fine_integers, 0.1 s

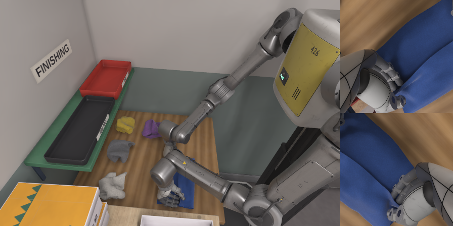R 447 -22 31, -73 -7 -68, 68 7 -73, 20, tips 16 32 134, 25 69 135, 6 68 135, -11 69 131. L 449 177 31, -73 5 -68, -68 5 73, 19, tips 16 -33 134, 25 -69 136, 6 -68 135, -11 -69 131. Base. Camera 495 572 885, 3 -75 -66, -100 -8 4
44665,-2228,3066,-16629,-18350,7967,1988,1555,3231,13413,2499,6882,13528,648,6796,13503,-1116,6887,13136,44894,17693,3104,16828,-18050,-7905,1941,1560,-3259,13412,2451,-6872,13584,625,-6768,13470,-1123,-6921,13106,0,0,0

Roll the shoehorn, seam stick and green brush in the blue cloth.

44763,-2188,3229,-16624,-18349,7969,2116,1550,3206,13428,2509,6863,13513,628,6836,13500,-1113,6907,13142,45004,17728,3283,16823,-18047,-7904,2077,1598,-3228,13454,2452,-6880,13556,627,-6935,13511,-1119,-6841,13106,4,4,0
